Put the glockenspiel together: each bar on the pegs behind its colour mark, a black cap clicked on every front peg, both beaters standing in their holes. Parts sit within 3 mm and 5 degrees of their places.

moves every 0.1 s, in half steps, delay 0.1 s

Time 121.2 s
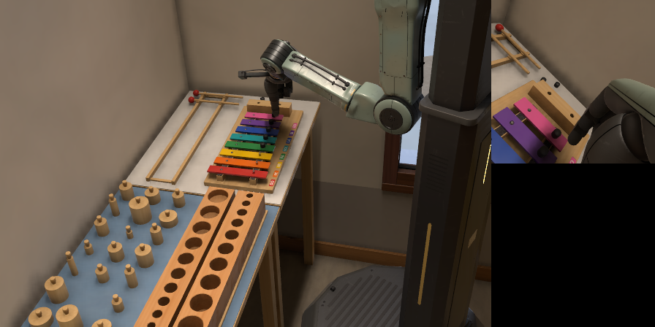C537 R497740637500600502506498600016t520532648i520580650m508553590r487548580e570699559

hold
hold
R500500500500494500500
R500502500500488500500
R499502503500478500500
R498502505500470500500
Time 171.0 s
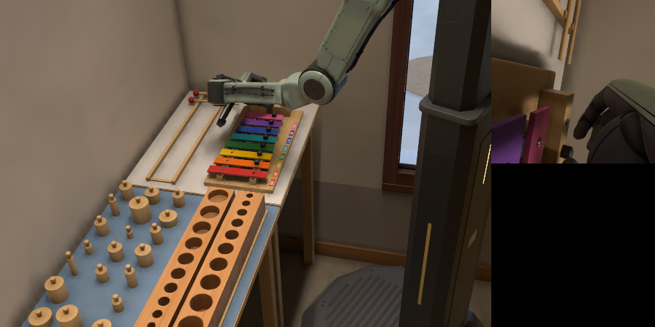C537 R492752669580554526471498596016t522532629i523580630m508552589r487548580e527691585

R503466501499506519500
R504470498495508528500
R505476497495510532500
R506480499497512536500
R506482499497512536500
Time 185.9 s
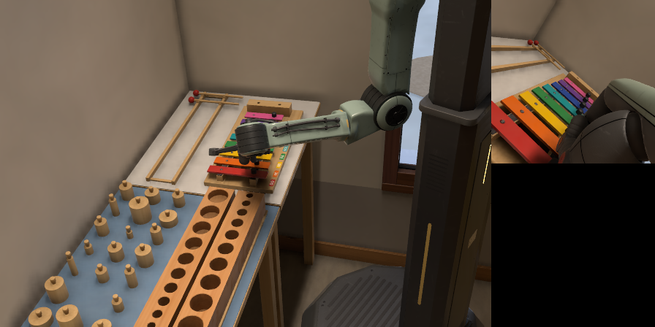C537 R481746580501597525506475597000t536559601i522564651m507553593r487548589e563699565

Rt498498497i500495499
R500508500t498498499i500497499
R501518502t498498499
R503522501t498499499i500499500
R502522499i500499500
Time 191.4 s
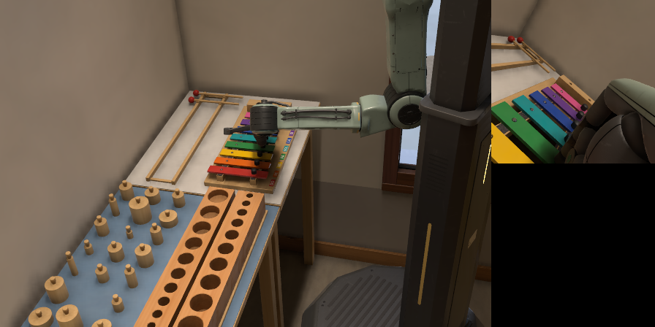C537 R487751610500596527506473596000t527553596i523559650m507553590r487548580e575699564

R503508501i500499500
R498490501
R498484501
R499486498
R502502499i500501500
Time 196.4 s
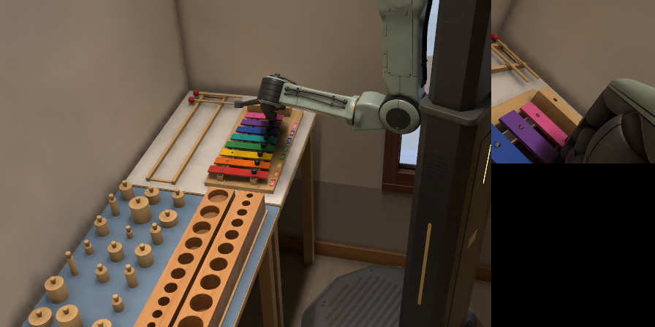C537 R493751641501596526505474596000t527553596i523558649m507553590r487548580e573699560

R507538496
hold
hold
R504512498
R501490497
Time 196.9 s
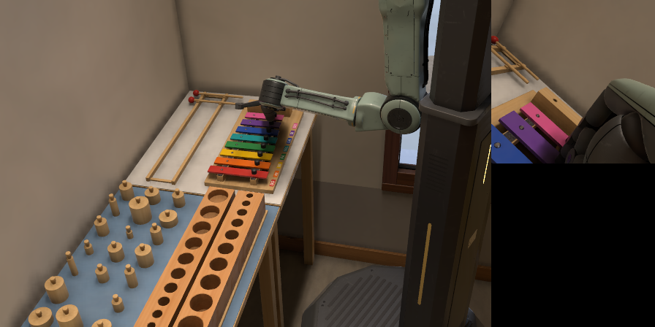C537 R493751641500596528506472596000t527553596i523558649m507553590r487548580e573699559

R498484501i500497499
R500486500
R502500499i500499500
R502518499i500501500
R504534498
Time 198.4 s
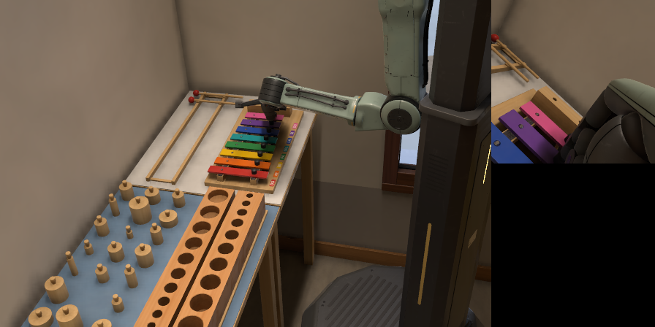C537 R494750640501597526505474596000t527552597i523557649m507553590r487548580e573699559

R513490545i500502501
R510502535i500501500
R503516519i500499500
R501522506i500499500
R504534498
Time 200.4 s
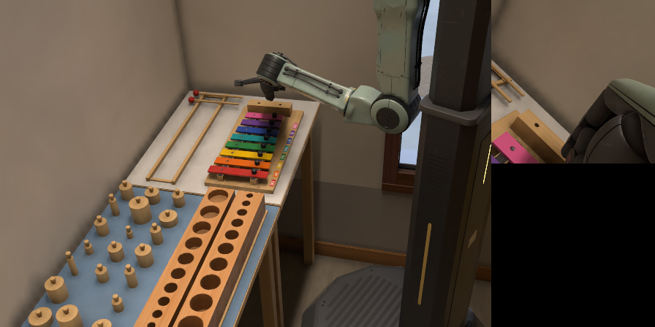C537 R494740651502597526505474596000t527553596i523559649m507553590r487548580e568699561

hold
hold
Rt500500509i499510503
Rt498491534i497532505
Rt494464550i496551502
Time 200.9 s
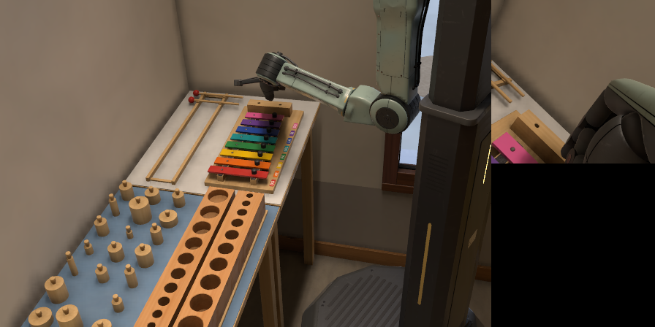C537 R494740651502597526505474596000t527553598i523560650m507553590r487548580e568699561

Rt493442540i498549498
Rt495445517i499539494
Rt498469501i500523495
Rt500487498
Rt500495499
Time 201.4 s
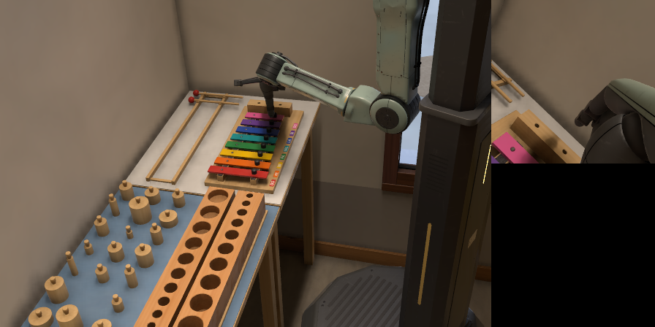C537 R494740651502597526505474596075t520492648i520619650m507553590r487548580e568699561

R498500501t500504501i500498501
R490496508t500510501i500493501
R477490517500502500500t500513501i500490501
R457480533497506499500t500512500i500490500
R436470546497508499500t500510500i500490500
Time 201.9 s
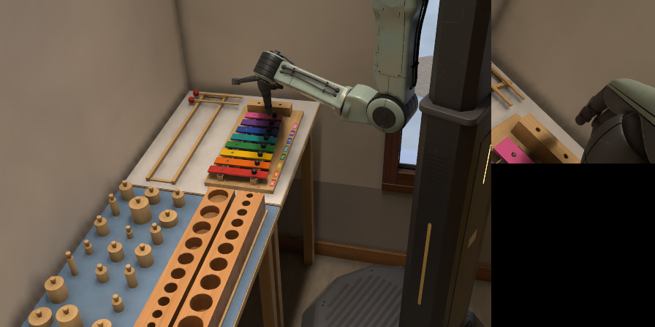C537 R492739652502597526506474596068t520498649i520617650m507553590r487548580e565699562

R427466554497508499500t500510499i500490500
R423464556496508497500t500509495i500490497
R423462558496510497500t500511487i500489491
R424462558497510499500t501510483i501490486
R423462556499508498500i502491484
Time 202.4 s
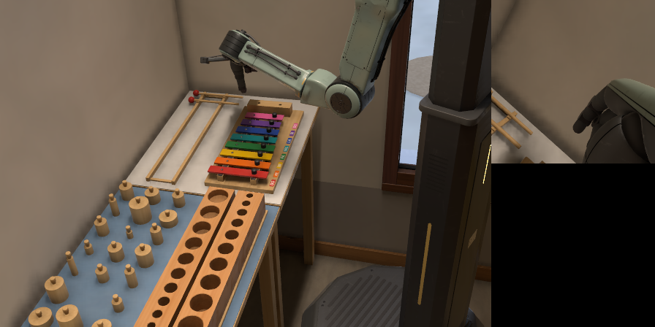C537 R472730667505597522514477596042t520515644i520599646m507553590r487548580e540696578

R423462556499508498500t501506492i502491490
R423462556497508499500t501507496i502491495
R423462556498508501500t501510498i501490499
R425464555498508501500t500508500i501490500
R430466552497508499500t500506500i500495500
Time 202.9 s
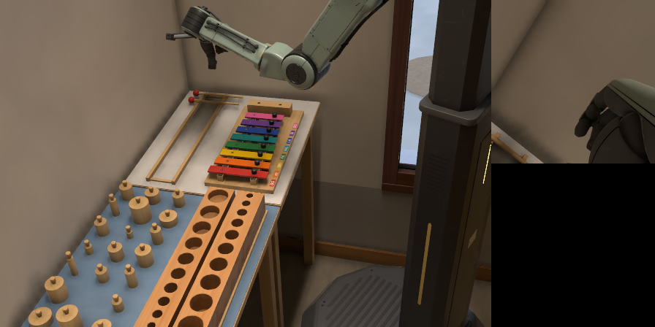C537 R451720682509598519522479595021t522527629i523583631m507553589r487548580e515683595

R447474541499506498500t500505500i500495500
R466482525500504500500t500502500i500499500
R483492511t501497499i501496499m500500499r500500498
Rt500497500i500498500m501500500r500500499
Rt500502500
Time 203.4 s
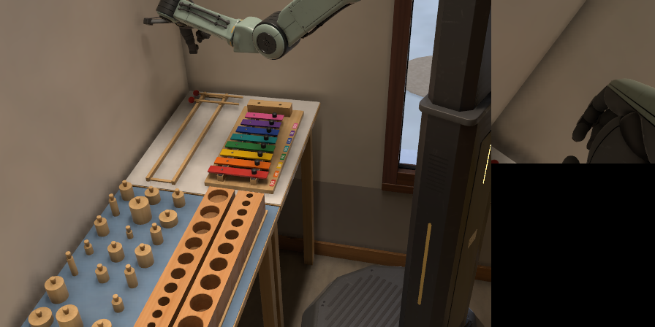C537 R438714692511598517527480594012t522534629i523576631m507552589r487548580e500668605

Rt500504500m500500501r500500501
Rt500505500
R499506498t500501499i500498499
R499514498t500499500i500500499e500516500
R502526499t500501500e500532500
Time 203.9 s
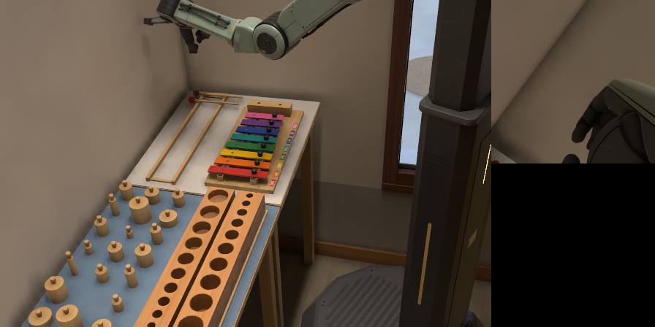C537 R438714691510598518526480594008t522537629i524575631m508552589r487548580e500668605

R500538500i500501500e500540500
R500546500e500542500
R500554500e500542500
R500548500e500540500
R500540500e500540500
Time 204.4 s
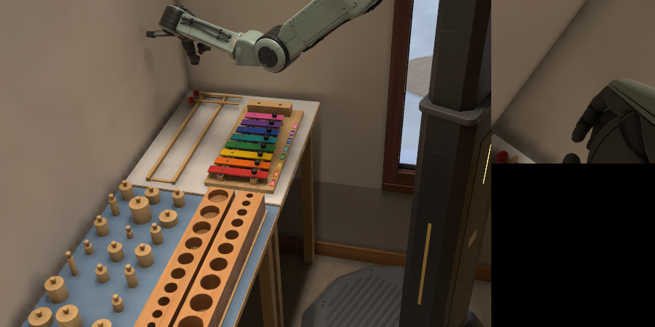C537 R438726691511598518527480594007t522537629i524575630m508552590r487548580e501678604

R500538500e500540500
R500538500e500540500
R500538500e500540500
R500536500e500540500
R500538500e500540500
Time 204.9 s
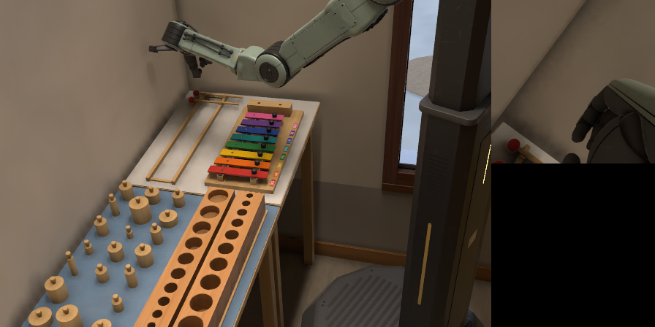C537 R438737691510598518526480594007t522537629i524575630m508552590r487548580e501689604

R500540500e500540500
R500540500e500540500
R500540500e500540500
R500540500e500540500
R500540500e500540500
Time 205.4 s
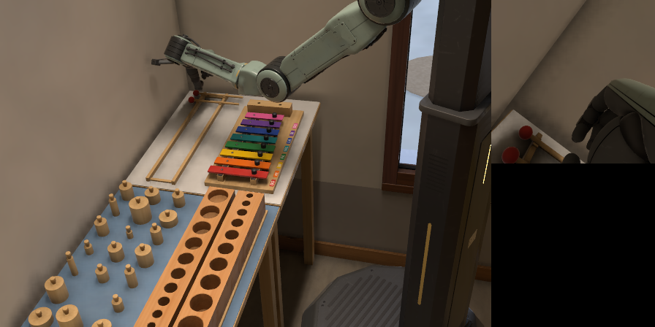C537 R438748691510598518526480594007t522537629i524575630m508552590r487548580e501701604

R500538500e500540500
R500536500e500540500
R500534500e500540500
R500528500e500540500
R500516500e500526500
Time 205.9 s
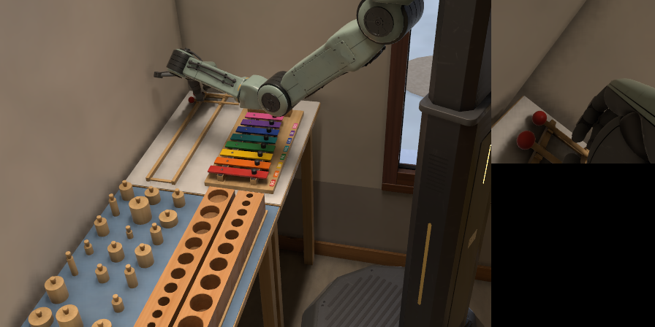C537 R438758691510598518526480594007t522537629i524575630m508552590r487548580e501712604

hold
hold
hold
hold
R502512499
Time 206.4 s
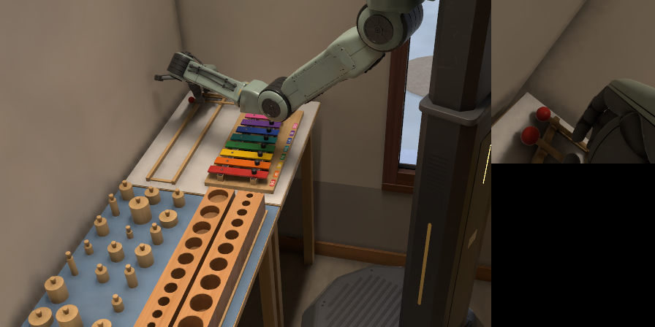C537 R438760691510598518526480594007t522537629i524575630m508552590r487548580e500715605

R502520499500502500500
R502526499
R500524500
R500520500
R500512500
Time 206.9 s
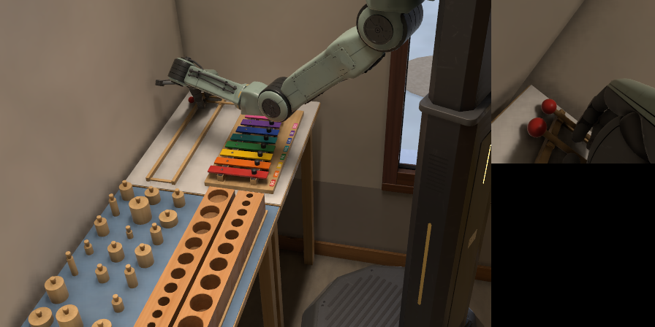C537 R439765691511598518527480594007t522537629i524575630m508552590r487548580e501715604

hold
R500502500
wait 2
Rt500501500i500499500
Rt500504500i500495500
hold
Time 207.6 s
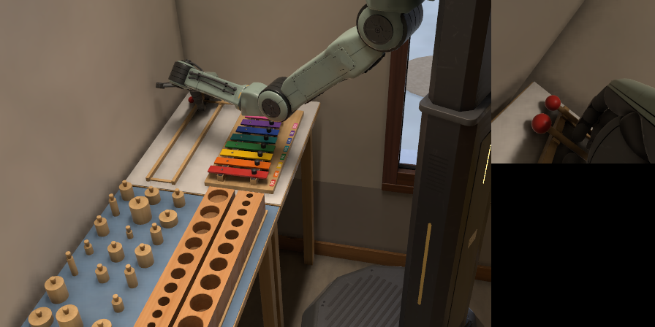C537 R438767691511598518527480594007t522538629i524575630m508552590r487548580e501715604

Rt500504500i501495500
Rt500503500i501495500
Ri501495500
Rt500503500i500495500
Rt500500499i500500499
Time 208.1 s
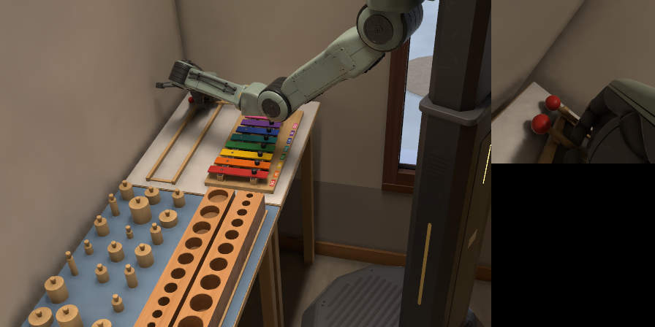C537 R438767691511598518527480594000t522543629i525567631m508552590r487548580e501715604

Rt500502498i500498498m500500499r500500499
Rt501504497i501496497m500500496r500500496
R500498500t501505498i501495498
R500484500i501495498m500500496r500500496
R502466499501500502500t500505498m500500496r500500497
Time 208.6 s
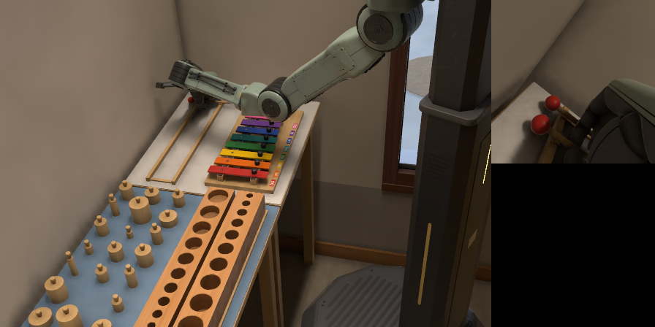C537 R438766691511598518527480594000t523543628i525566630m508552586r487548576e501715604

R507446496505502509500m500500496r500500497
R517434493510506518500m500500496r500500497
R524440489513508523500m500500496r500501497
R527452487515510528500
R529460486516510530500t501505498m500500497r500501497
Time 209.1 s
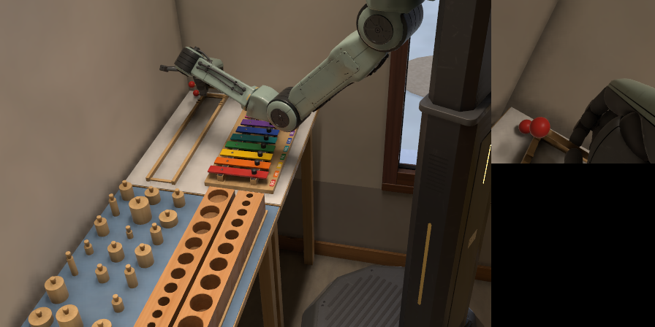C537 R442751690497597525534477591000t522544628i525566630m508553580r487549571e506721601

R529462486517510532500
R530464488517510532500m500501497r500501498
R530464488515510531500
R529466486516510530500r500502499
R529470486516510530500
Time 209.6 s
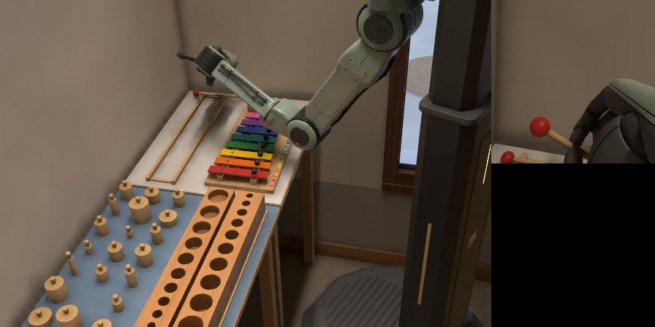C537 R449740687472587541550477584000t522544628i525566630m508554576r487550569e518732593

R531472485517510532500
R533472484517510532500
R534476483516510530500
R536480483516510530500
R536482483517510532500
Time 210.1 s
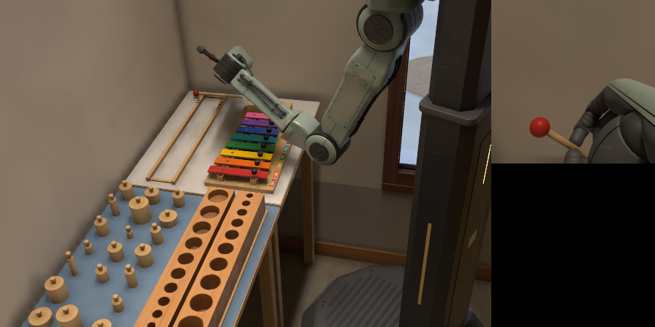C537 R457732683453568557564481575000t522544628i525566630m508554576r487552568e530739585

R538484482517510532500
R540486481516510530500
R540488481516510530500
R540490482517510532500
R542490481517510532500
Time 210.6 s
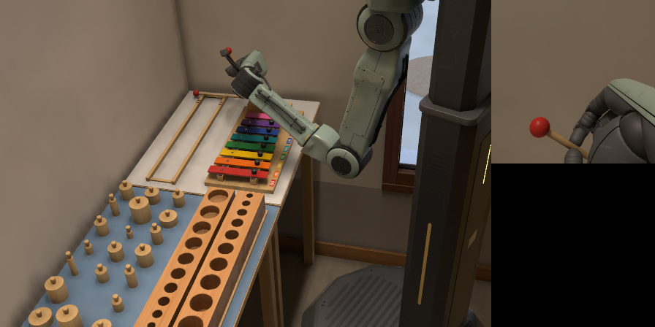C537 R467726679443542570574491566000t522544628i525566630m508554576r487552568e544744576

R541492480517510532500
R541492480517510532500
R540496481516510530500
R536498483515510528500
R526510488512506521500
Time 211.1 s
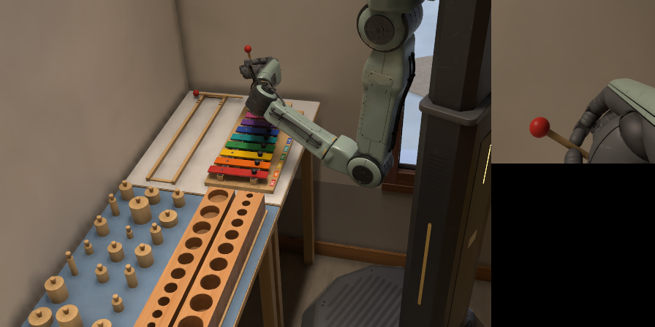C537 R479723674441513580581504559000t522544628i525566630m508554576r487552568e556746568

R513524495506504511500
R506522499502502504500
hold
hold
hold
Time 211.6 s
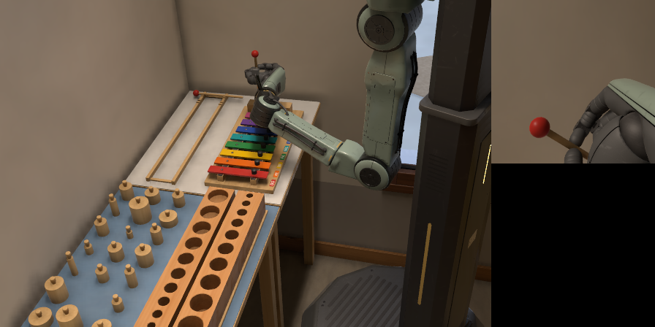C537 R482726673443505582582508557000t522544628i525566630m508554576r487552568e561746565

R498500501496500502500
R497502499493500504500
R497504499
R500504500
R500506500
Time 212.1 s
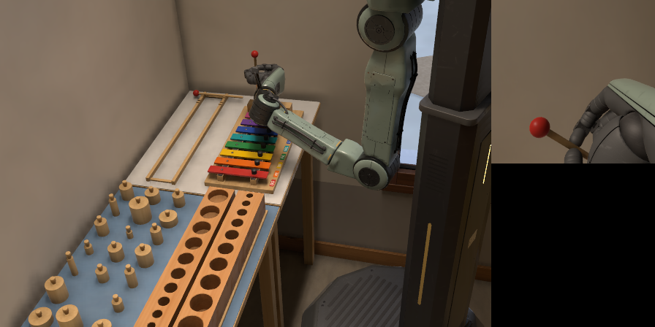C537 R481727672442507582582511557000t522544628i525566630m508554576r487552568e560746566

R500508500
R500510500
R500510500
hold
hold
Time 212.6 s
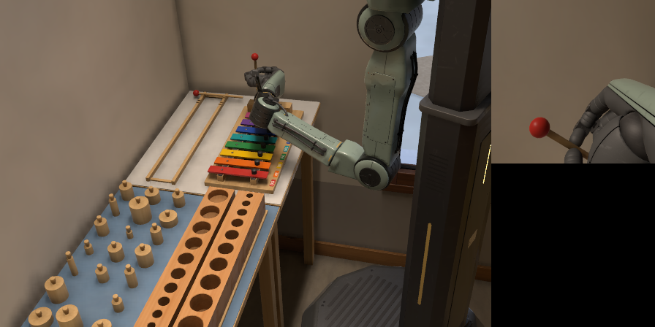C537 R481729672442507582582511557000t522544628i525566630m508554576r487552568e561746566

R502500499
hold
hold
hold
R498512501
R500524500
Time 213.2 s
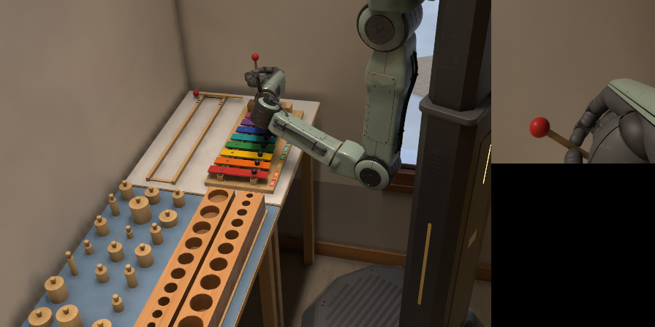C537 R481730672442507582582511557000t522544628i525566630m508554576r487552568e561746565

R502528499t502505498
R502526499
R500518500
R500512500
hold
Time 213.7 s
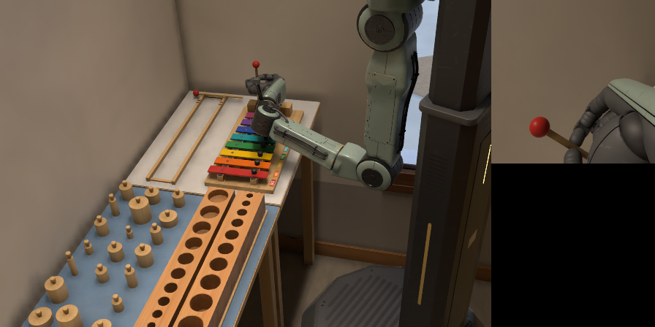C537 R481736672442506582582511557000t523544628i525566630m508554576r487552568e562746565

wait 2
Rt501503499i500498499
Rt500500499i500499500
R499502498t500499500i500501500
Rt500499500
R500500500t500499500i500501500
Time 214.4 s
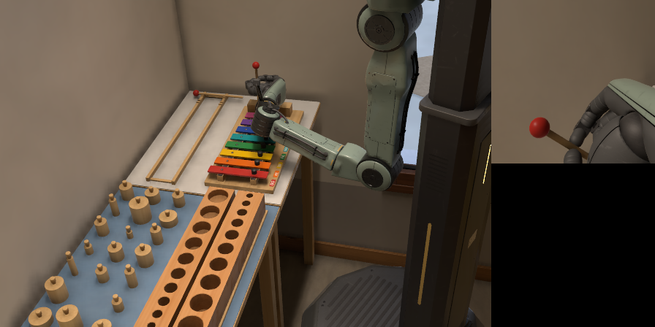C537 R481736672442507582582511557000t522542628i525566630m508554576r487552568e562746565

Rt500499500i500501500
Rt500495500i499506500m500500501r500500501
Rt500494500i499508500m500499506r500498505
Rt500496500i499506500m500500507r500497508
Rt500499500m500500507r500497508
R505500493m500500507r500499506
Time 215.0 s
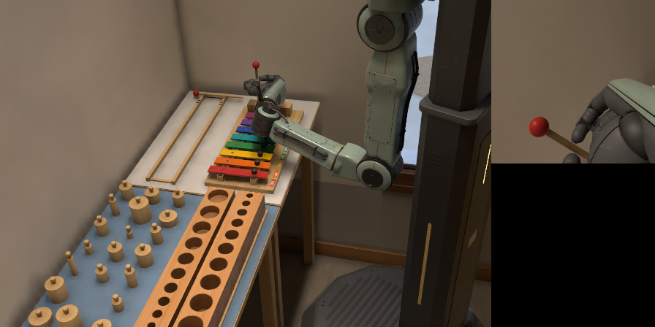C537 R481736672442507582582511557008t522537628i524575630m508553581r487550573e562746565

R513498482m500499506r500500504
R517498465498500496500
R514498451495498491500m500500502
R497498456491496484500
R466500475489492476500m500500501
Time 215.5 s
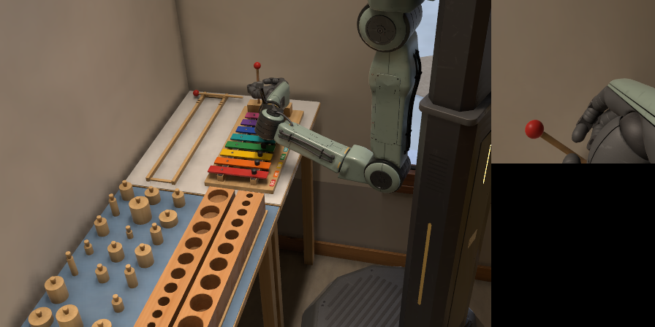C537 R485736665442510581582510557008t522537628i524575630m508552588r487549579e568746562

R445504491486490471500m500500501
R438504495485490469500
R439504497484490467500
R442504498484490467500
R445504503485490469500
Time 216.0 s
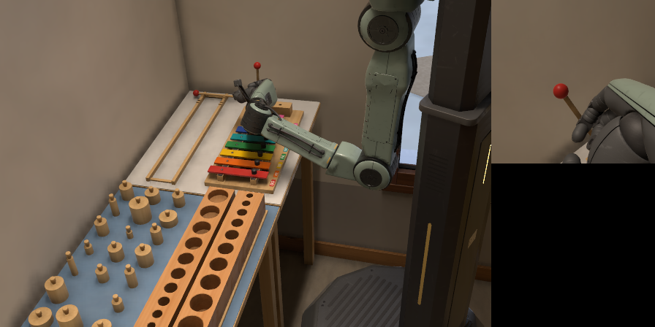C537 R471738661442535574578496563008t522537628i524575630m508552589r487549579e558746566

R448506510485490469500
R454506516484490470500
R457506521484490470500
R461506528485490469500
R465506533485490469500
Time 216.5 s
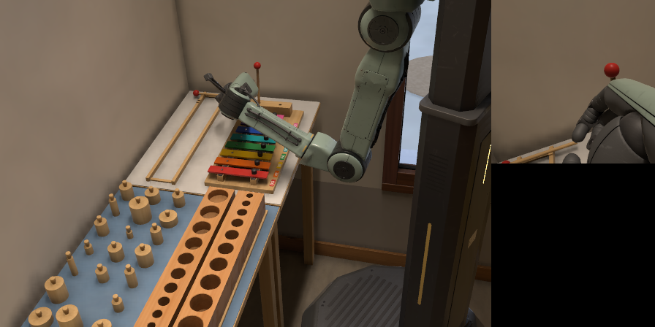C537 R458741663450561562568483571008t522537628i524575630m508552589r487549579e542744573

R468508538485490469500
R471510543485492469500
R473510547485492469500
R475510550485490469500
R480510554485490469500
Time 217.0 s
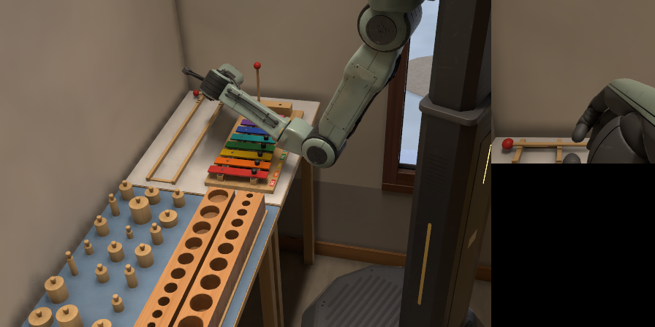C537 R450745674467581548555475579008t522537628i524575630m508552589r487549579e526738583

R482510558484490470500
R482510558485492472500
R483512560486492471500
R483512560485490469500
R480512559485490469500
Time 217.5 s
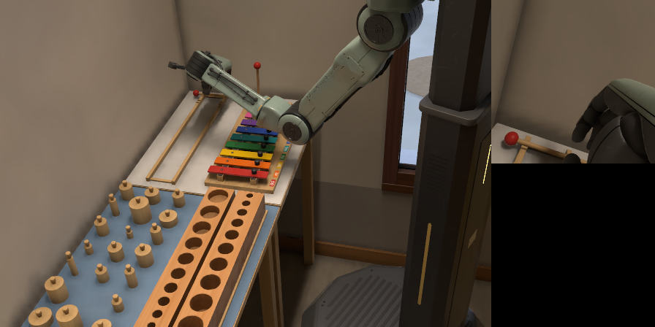C537 R445749689490594533540473587008t522537628i524575630m508552589r487549579e512727597

R481520554487492473500
R486534544490492478500
R490542531494494485500
R495540516496496493500
R497532504
